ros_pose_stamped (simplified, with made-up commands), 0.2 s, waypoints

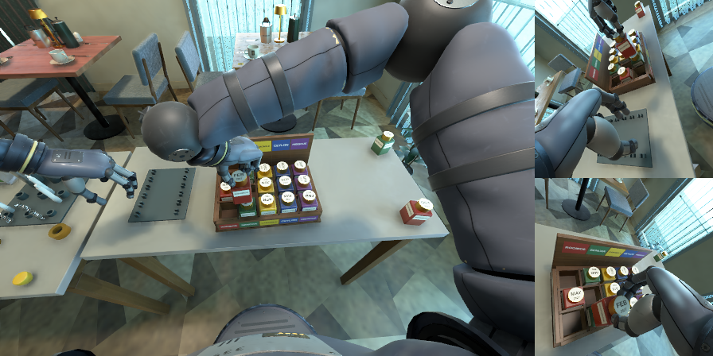R 428 34 199, 0 -1 -100, 76 -65 0, 29, tips 15 23 124, 24 67 126, 6 68 126, -10 42 56, -22 42 51. L 411 316 174, 0 0 -100, -36 93 0, 42, tips 15 -18 125, 24 -75 125, 7 -76 126, -10 -40 66, -21 -39 60. Base. Head -5 51. Camera 127 -6 552, 63 -5 -78, -9 -100 0
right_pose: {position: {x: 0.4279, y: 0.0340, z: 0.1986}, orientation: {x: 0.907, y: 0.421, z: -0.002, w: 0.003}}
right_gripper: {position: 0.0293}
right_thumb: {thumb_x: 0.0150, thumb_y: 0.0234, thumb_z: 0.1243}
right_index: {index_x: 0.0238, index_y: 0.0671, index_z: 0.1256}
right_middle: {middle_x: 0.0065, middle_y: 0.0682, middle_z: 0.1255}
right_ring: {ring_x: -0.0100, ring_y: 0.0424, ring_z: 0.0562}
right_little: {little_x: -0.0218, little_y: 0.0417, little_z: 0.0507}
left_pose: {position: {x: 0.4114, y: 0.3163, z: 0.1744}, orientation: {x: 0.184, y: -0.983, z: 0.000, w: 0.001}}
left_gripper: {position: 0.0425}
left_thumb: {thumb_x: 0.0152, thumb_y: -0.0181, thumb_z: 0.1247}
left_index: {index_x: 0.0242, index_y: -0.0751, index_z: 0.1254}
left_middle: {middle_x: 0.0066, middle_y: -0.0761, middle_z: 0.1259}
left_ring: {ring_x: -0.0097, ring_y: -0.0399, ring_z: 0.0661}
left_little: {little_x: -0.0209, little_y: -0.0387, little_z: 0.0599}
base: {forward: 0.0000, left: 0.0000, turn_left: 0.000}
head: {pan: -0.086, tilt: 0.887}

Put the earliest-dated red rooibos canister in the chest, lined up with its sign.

right_pose: {position: {x: 0.4253, y: 0.0725, z: 0.1850}, orientation: {x: 0.916, y: 0.401, z: -0.001, w: -0.001}}
right_gripper: {position: 0.0143}
right_thumb: {thumb_x: 0.0161, thumb_y: 0.0344, thumb_z: 0.1221}
right_index: {index_x: 0.0229, index_y: 0.0612, index_z: 0.1242}
right_middle: {middle_x: 0.0063, middle_y: 0.0639, middle_z: 0.1239}
right_ring: {ring_x: -0.0104, ring_y: 0.0419, ring_z: 0.0567}
right_little: {little_x: -0.0213, little_y: 0.0413, little_z: 0.0510}
left_pose: {position: {x: 0.4112, y: 0.3164, z: 0.1743}, orientation: {x: 0.184, y: -0.983, z: 0.001, w: 0.001}}
left_thumb: {thumb_x: 0.0153, thumb_y: -0.0184, thumb_z: 0.1247}
left_index: {index_x: 0.0242, index_y: -0.0744, index_z: 0.1253}
left_middle: {middle_x: 0.0066, middle_y: -0.0756, middle_z: 0.1258}
left_ring: {ring_x: -0.0098, ring_y: -0.0399, ring_z: 0.0656}
left_little: {little_x: -0.0206, little_y: -0.0386, little_z: 0.0599}
head: {pan: -0.084, tilt: 0.885}
